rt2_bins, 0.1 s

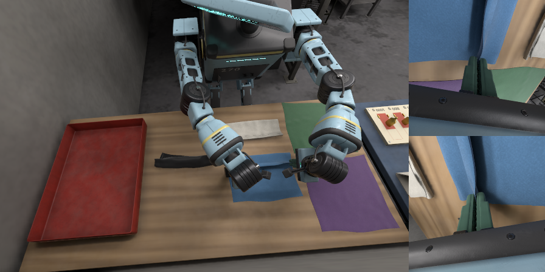R 597 -103 884, -45 -1 -89, 89 3 -45, 3. L 597 127 886, -45 -1 -89, -89 3 45, 3. Base. Camera 863 -209 1597, -51 0 -86, 7 100 -4

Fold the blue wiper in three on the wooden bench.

0 129 129 128 128 129 127 245 128 128 128 128 128 128 245 128 128 128
